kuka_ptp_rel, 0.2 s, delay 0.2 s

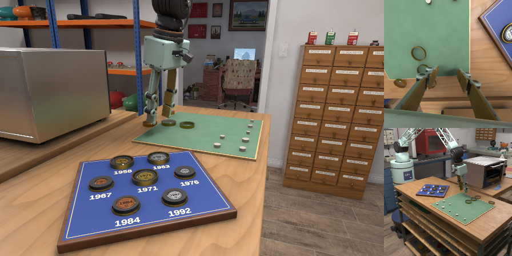R joints -2 57 77 16 42 95, 1004 94 944, 10 19 -98, -97 25 -5, 66. Torso joints 219. Base. Camera 291 -255 1155, 90 29 -31, 32 -95 2

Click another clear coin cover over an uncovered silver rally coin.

PTP_REL {A1 -0.97, A2 3.31, A3 -7.71, A4 -0.82, A5 0.84, A6 8.99}
